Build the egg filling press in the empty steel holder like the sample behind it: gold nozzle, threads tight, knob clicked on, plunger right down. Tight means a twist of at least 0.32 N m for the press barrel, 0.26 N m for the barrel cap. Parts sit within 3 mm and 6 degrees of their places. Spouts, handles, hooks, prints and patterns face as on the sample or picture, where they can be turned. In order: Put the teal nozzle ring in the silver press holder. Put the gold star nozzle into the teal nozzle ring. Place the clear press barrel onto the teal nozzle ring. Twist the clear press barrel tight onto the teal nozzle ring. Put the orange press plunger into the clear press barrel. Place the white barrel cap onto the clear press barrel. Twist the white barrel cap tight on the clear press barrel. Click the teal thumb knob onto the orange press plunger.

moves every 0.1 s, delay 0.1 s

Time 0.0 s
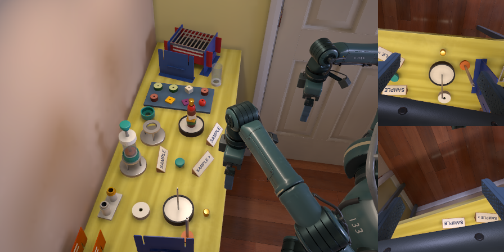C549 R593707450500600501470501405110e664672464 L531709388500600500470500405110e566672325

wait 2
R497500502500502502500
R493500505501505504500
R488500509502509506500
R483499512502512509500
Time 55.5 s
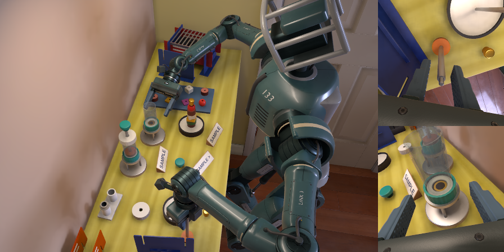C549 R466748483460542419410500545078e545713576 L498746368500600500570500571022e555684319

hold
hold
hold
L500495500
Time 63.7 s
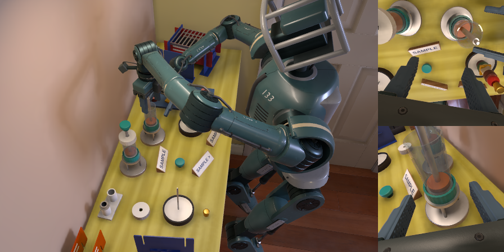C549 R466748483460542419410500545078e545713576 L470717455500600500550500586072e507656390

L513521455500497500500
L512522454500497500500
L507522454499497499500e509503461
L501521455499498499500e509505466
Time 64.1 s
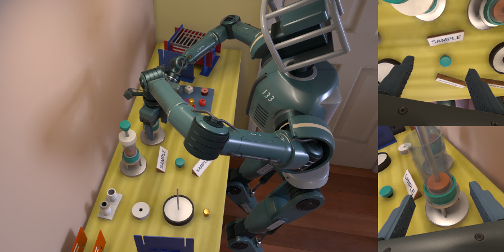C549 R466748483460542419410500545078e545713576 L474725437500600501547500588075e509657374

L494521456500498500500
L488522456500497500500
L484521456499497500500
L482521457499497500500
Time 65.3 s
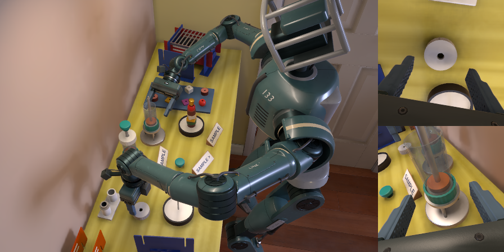C549 R466748483460542419410500545078e545713576 L459759391501600500536500593075e514678347

L500511500
hold
L500500500
hold
L500501500
L501506501
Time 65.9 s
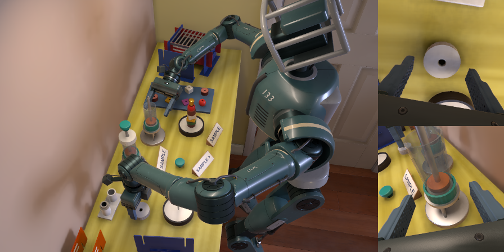C549 R466748483460542419410500545078e545713576 L459762391500600500535500594075e514679347

L501512501
L501516501
L501518500
L501515500
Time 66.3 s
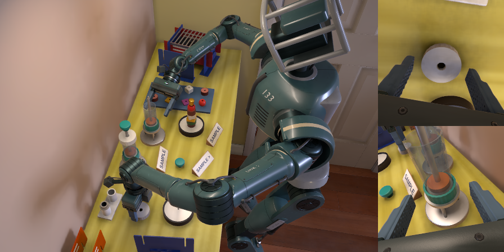C549 R466748483460542419410500545078e544713576 L460767391500600500535500594075e513682348

L500509500
L499504501
hold
L500500500
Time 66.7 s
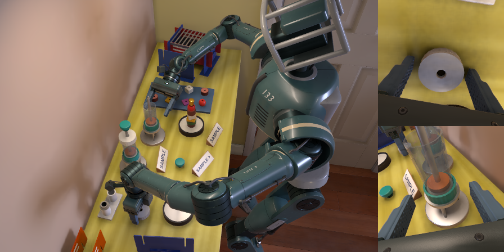C549 R466748483460542419410500545078e544713576 L460771391500600500535500594075e512684349

hold
L500500500500500500478
L500500500
hold
hold
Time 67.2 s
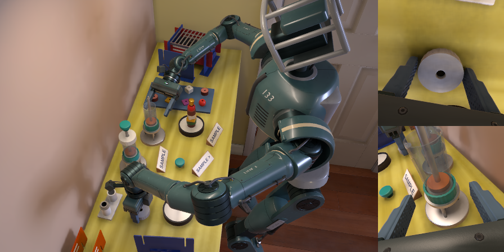C549 R466748483460542419410500545078e544713576 L460771391500600500535500594058e512684348

hold
hold
L500498500500500500494
L500490500500499500500
L501481501500498500500
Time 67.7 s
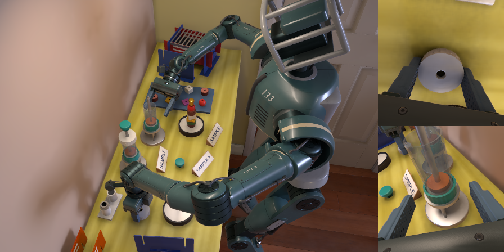C549 R466748483460542419410500545078e545713576 L460770391500600500534500594057e513684348

L502470504500495500500
L503463508500492500500
L507461518500489500500
L511464527500487499500e500477509
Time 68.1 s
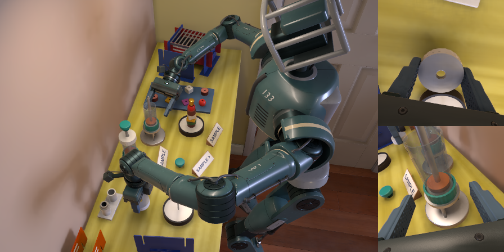C549 R466748483460542419410500545078e545713576 L462755395499600500523500597057e515676348

L514468536500486499500
L517472541500486500500
L519474544500487500500
L518473545500487500500
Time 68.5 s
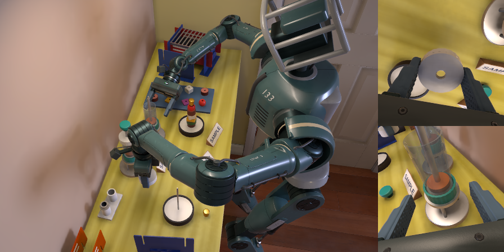C549 R466748483460542419410500545078e544713576 L468743409500600500505500600057e514669353

L517473545500486500500
L515473545501486499500e495480530
L509474545501486499500
L502474545500486500500
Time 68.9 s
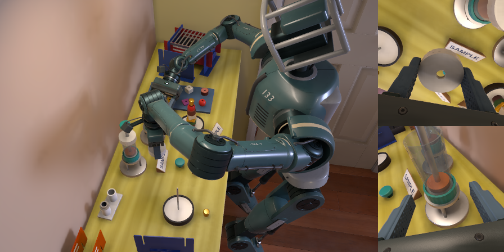C549 R466748483460542419410500545078e544713576 L475730431500600500482500598057e510658368

L495474545500486500500
L490473546501486500500
L488474545501487501500
L487474545500487501500
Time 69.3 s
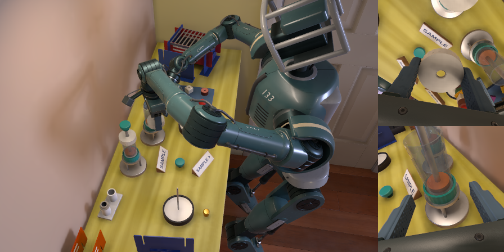C549 R466748483460542419411500545078e544713576 L472720449501600500464500593057e508655381

L486475545500486500500
L487479543500486500500
L489487536501487501500
L492497528501489501500
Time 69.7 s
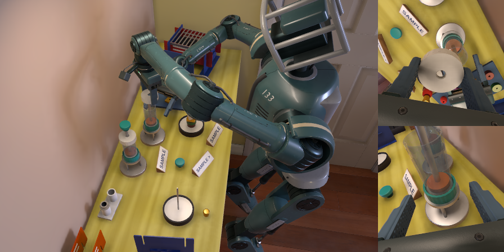C549 R466748483459542419411500545078e544713576 L466710469500600500444500583057e508656407

L494506516500491500500
L496510508500493500500
L498508503
hold
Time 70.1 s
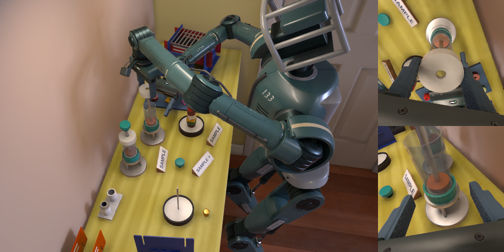C549 R466748483460542419410500545078e544713576 L464713474501600500436500577057e508659413

hold
hold
R499504496 L500503499
R497507491 L500507499
R495511487 L500512499
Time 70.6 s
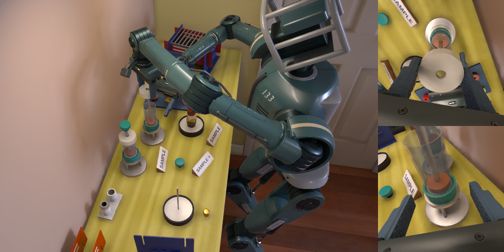C549 R466749482460542419410500545078e543714575 L464714474500600500436500577057e508660413

R494512485 L500515499
R494511485 L500515500
R493508486 L499513500
R495505489 L500513500
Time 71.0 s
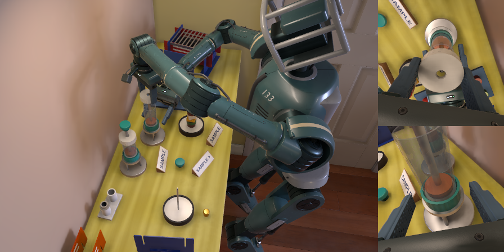C549 R464754475460542419410500544078e538717571 L464720474500600500436500577057e506662412

R496503493 L500514500
R498501496 L500516500
L500516500
L500514500
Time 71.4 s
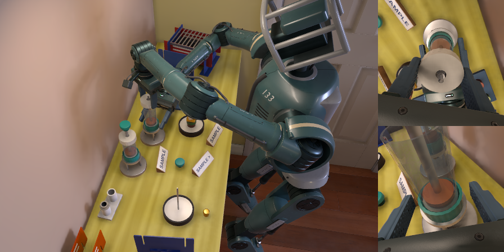C549 R462755473460542419410500545078e536717570 L464726474500600500436500577057e505664412

L500512500
L500509500
L500506500
L500504500
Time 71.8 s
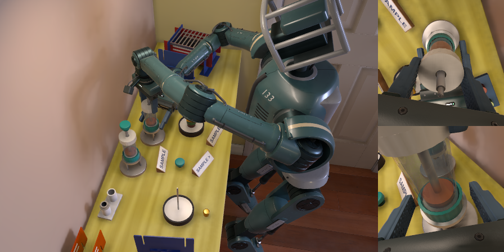C549 R462755473460542419410500545078e536717570 L464731474500600500436500577057e505666411

hold
R500500500500500500473
hold
hold
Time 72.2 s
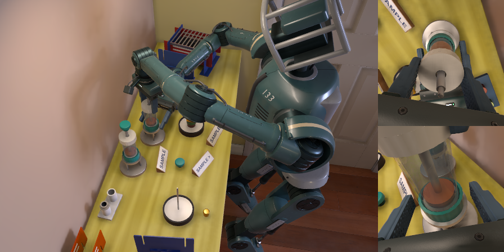C549 R462755473459542419410500545070e536717570 L464731474500600500436500577057e504666411

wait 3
R499501500500500499493
R499501500500500499504
hold
hold
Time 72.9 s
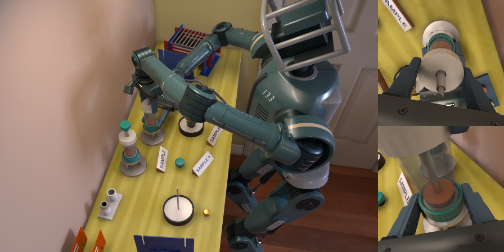C549 R462755473460542419410500545057e536717570 L464731474500600500436500577057e504666411

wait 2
Re499497501 L500504500500514501500e500499500
L500504500500529501500e499501499
L500504500500540500500e497506497
L500504500500548500500e496507497
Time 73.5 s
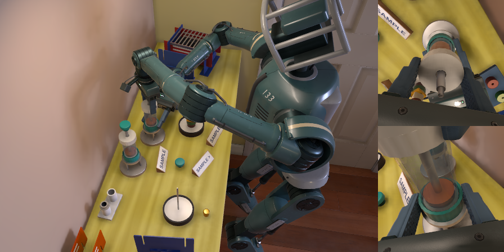C549 R462755473459542419410500545057e536717570 L464731474500600500467500594057e504667411

L500504500500551500500
L500504500500552500500
L500504500500552500500
L500504500500552500500
